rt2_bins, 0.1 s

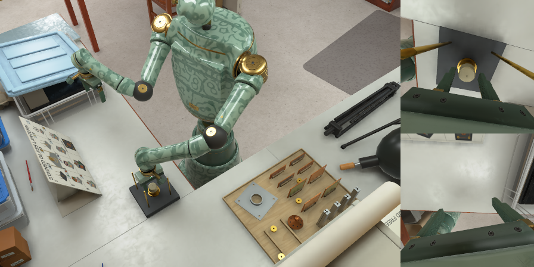R 408 -398 1041, 0 0 -100, 0 -100 0, 110. L 534 84 871, 0 0 -100, 96 -27 0, 53. Base. Camera 958 755 2142, -48 -42 -77, -64 77 -2

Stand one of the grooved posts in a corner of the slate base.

0 128 128 128 128 128 128 0 128 128 138 128 128 128 133 128 128 128
